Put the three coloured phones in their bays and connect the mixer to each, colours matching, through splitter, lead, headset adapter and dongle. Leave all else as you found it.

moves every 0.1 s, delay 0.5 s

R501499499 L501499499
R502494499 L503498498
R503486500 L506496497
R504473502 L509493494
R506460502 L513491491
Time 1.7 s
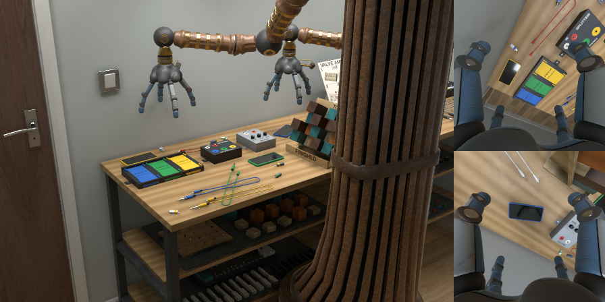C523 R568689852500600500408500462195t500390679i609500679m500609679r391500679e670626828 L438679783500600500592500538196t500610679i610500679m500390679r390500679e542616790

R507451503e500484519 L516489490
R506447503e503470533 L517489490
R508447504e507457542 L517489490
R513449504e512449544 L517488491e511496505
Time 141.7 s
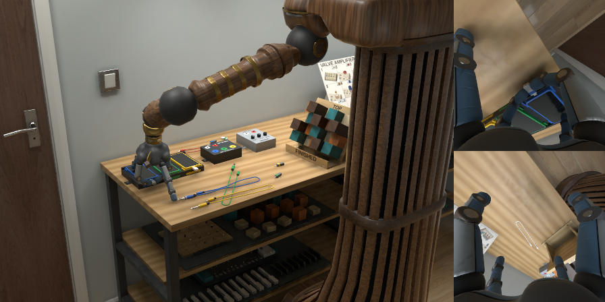C523 R668666834500600500417500445195t500390679i609500679m500609679r391500679e758606783 L429731710492599510424500435012t500515662i634500667m501484663r367500667e466622611

L502500497
hold
L501500499
hold
hold
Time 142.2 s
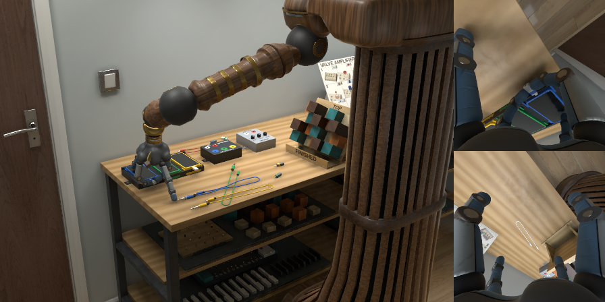C523 R668666834500600500417500445195t500390679i609500679m500609679r391500679e758606783 L429731709492599510424500435012t500515662i634500667m500484663r367500667e466622611

hold
hold
hold
L502499500
L502499501m501503498
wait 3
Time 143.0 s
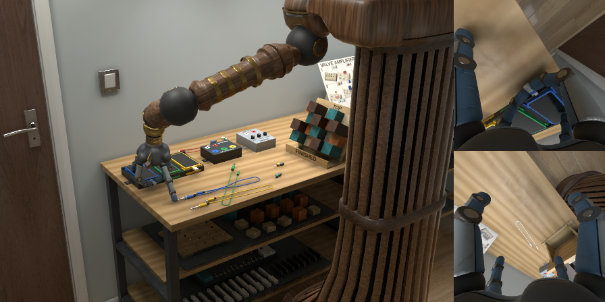C523 R668666834500600500417500445195t500390679i609500679m500609679r391500679e758606783 L429731709492599510424500435012t500515662i634500667m499484663r367500667e466622610

hold
hold
hold
L500499500
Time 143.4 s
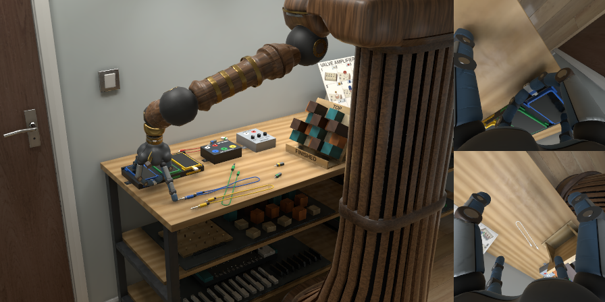C523 R668666834500600500417500445195t500390679i609500679m500609679r391500679e758606783 L430731709492599510424500435012t500515662i634500667m500484662r367500667e466623610

L500499501
L499499501e498498503
L499499501e498498503
Le499499501
hold
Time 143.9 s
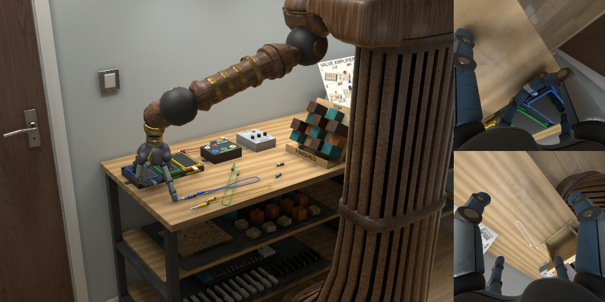C523 R668666834500600500417500445195t500390679i609500679m500609679r391500679e758606783 L430731709492599510424500435012t500515662i634500667m500484662r367500667e466623610

hold
Lt500499501i512500490m500500502r487500491
Lt500496501m500503502
hold
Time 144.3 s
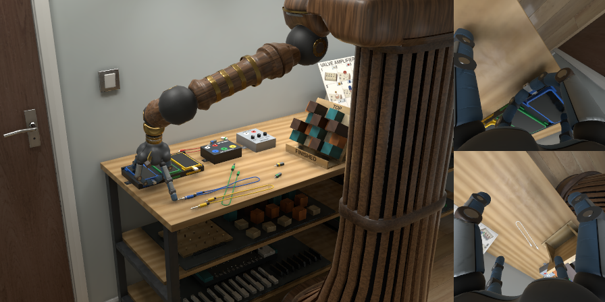C523 R668666834500600500417500445195t500390679i609500679m500609679r391500679e758605783 L429731710492599510424500435012t500515662i634500667m500484662r367500667e466622611

Lt500495500m500505500
Lt500506500m500496500
L501498499t500512500m500489500
L501495499t500513500m500488500
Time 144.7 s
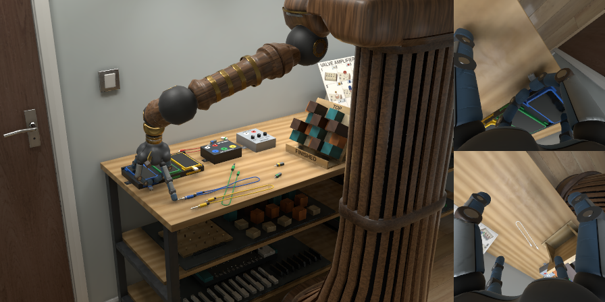C523 R668666834500600500417500445195t500390679i609500679m500609679r391500679e758605783 L429731710492599510424500435008t500514662i636500666m500486661r363500665e466622611

L501492498m500491500
L502490498499499499500
L502488499498496498500
L501486499497494496500
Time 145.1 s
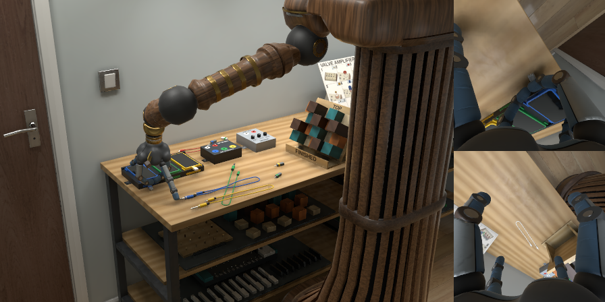C523 R668666834500600500417500445195t500390679i609500679m500609679r391500679e758605783 L429731710492599510424500435002t500510663i645500658m500489663r355500659e466622611

L501486499496493495500
L500487499495493495500
L500490500496494496500
L500494499498496498500
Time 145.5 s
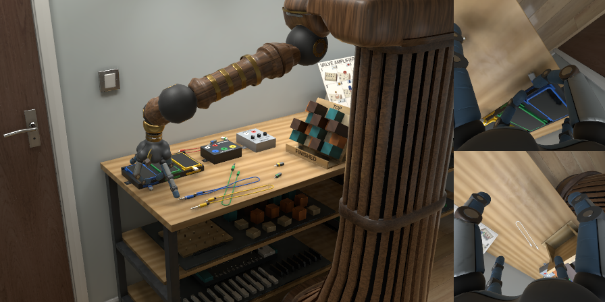C523 R668666834500600500417500445195t500390679i609500679m500609679r391500679e758605783 L430728709492599509425500434026t500523663i646500658m500477663r355500659e465620611

L501497499
hold
hold
hold
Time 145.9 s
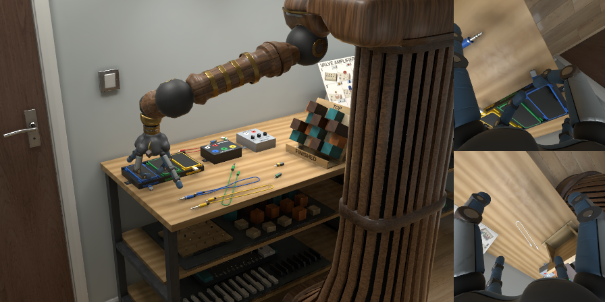C523 R668666834500600500417500445195t500390679i609500679m500609679r391500679e758605783 L430723709498600503432500427027t500523663i646500658m500477663r355500659e463617614

hold
hold
hold
hold
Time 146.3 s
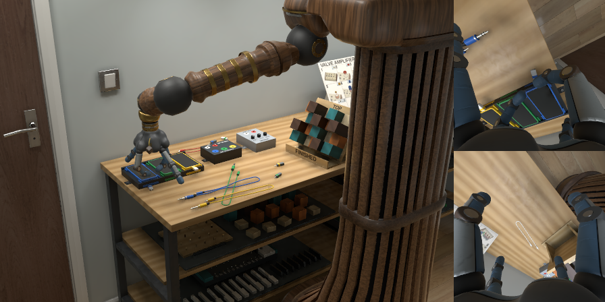C523 R668666834500600500417500445195t500390679i609500679m500609679r391500679e758605783 L430721709500600501434500424027t500523663i646500658m500477663r355500659e462616615

L506496495498500498500
L512492491497500497500
L520487486495500495500
L527484481494500492500e499486496
L533484477493500491500e500485494
L536488475491500490500e500488495
L535497476491500490500
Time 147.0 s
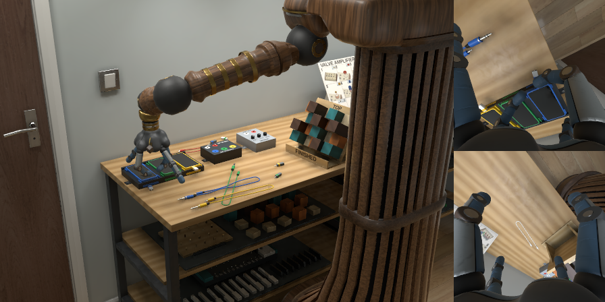C523 R668666834500600500417500445195t500390679i609500679m500609679r391500679e758605783 L432720708501600499434500425027t500523663i646500658m500477663r355500659e462616615

L530505479492500490500
L522513485493500491500
L514517490495500494500
L507514495497500497500
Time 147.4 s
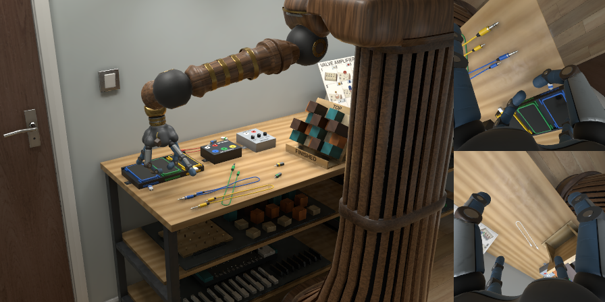C523 R668666834500600500417500445195t500390679i609500679m500609679r391500679e758605783 L445714699512599489434500425027t500523663i646500658m500477663r355500659e462610612

L502509498
L502504499500500499500
hold
hold
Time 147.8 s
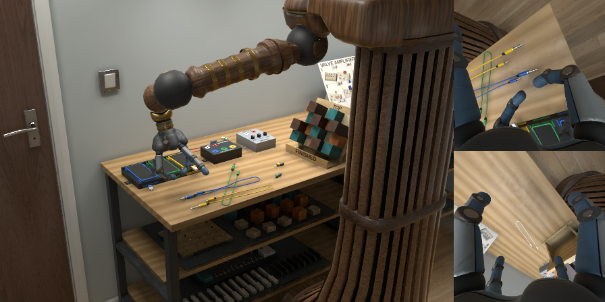C523 R668666834500600500417500445195t500390679i609500679m500609679r391500679e758606783 L456717691524595479434500425027t500523663i646500658m500477663r355500659e463611611

hold
L500505500500500501500
L500510501
L500509500
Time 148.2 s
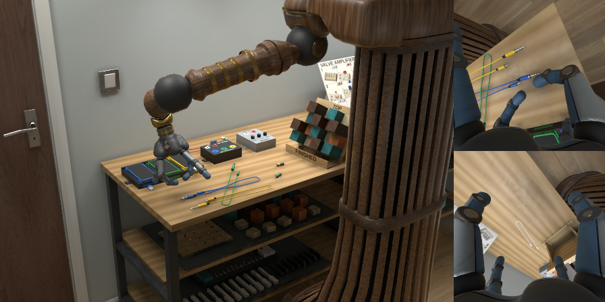C523 R668666834500600500417500445195t500390679i609500679m500609679r391500679e758606783 L457721690526594477434500425027t500523663i646500658m500477663r355500659e463614612

L500507499
L500506499
L500505499e499500502
L499503498
L497501497
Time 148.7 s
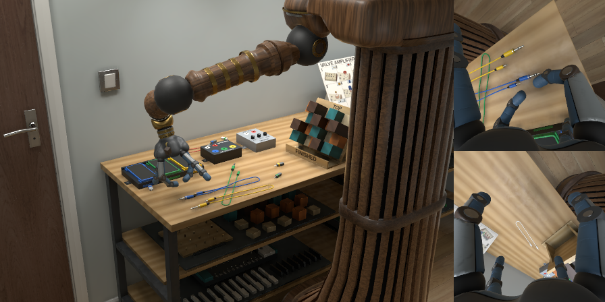C523 R668666834500600500417500445195t500390679i609500679m500609679r391500679e758606783 L457723690526594477434500425027t500523663i646500658m500477663r355500659e463615613

L495501495
L493500493r498501498
L492500492
L492500491r499502499
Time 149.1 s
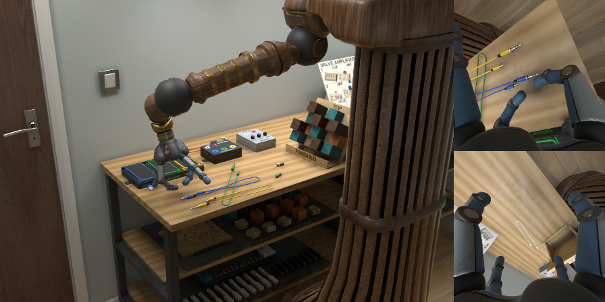C523 R668666834500600500417500445195t500390679i609500679m500609679r391500679e758605783 L457726690526594477434500425027t500523663i646500658m500477663r355500659e463617614

L493500490
L495500489
L496500489
L496500490
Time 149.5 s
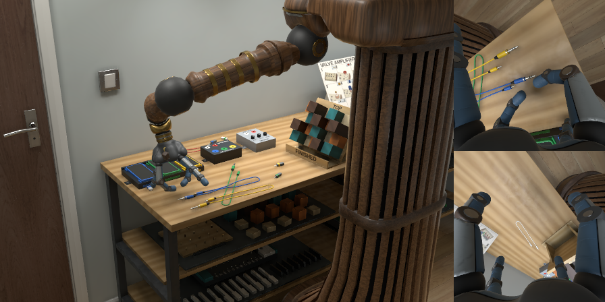C523 R668666834500600500417500445195t500390679i609500679m500609679r391500679e758606783 L455726688525594478434500425027t500523663i646500658m500477663r354499658e463616613

L497500492
L498500494
L500498497
L501496500r500500499
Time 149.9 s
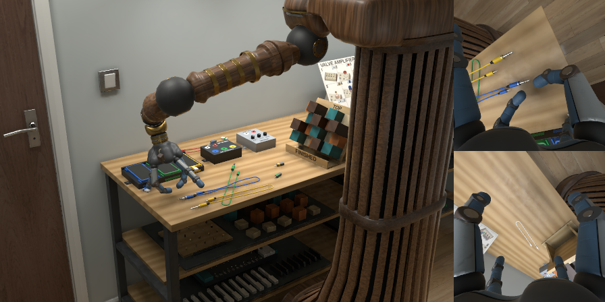C523 R668666834500600500417500445195t500390679i609500679m500609679r391500679e758605783 L452726684525594478434500425027t500523663i646500658m500477663r354500658e464615610

L501493502r500500499
L501491502r498499498
L502487500r495499496
L503484499r495499496e498488499
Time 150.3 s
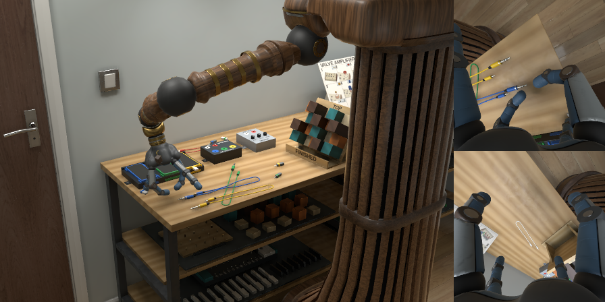C523 R668666834500600500417500445195t500390679i609500679m500609679r391500679e758605783 L450726681525594478434500425027t500523663i646500658m500477663r354500658e465615608

L503484499r497500497
L502485499
L502491499r499500499
L501497499r497500497
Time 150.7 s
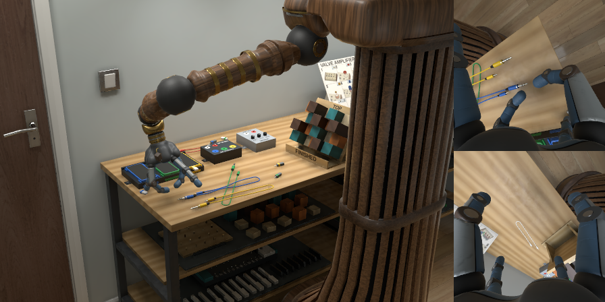C523 R668666834500600500417500445195t500390679i609500679m500609679r391500679e758605783 L450723682525594477434500425027t500523663i646500658m500477663r358501661e465614609

hold
hold
L500498500
L500495500
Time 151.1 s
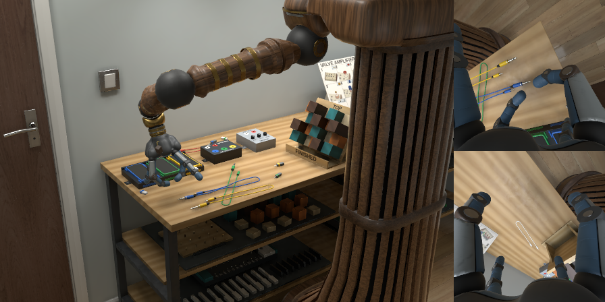C523 R668666834500600500417500445195t500390679i609500679m500609679r391500679e758605783 L451717682525594477434499425027t500523663i646500658m500477663r356500659e464609607

L498492501501500501500
L494491503502499503500
L485495509504498505500
L476502514506498508500
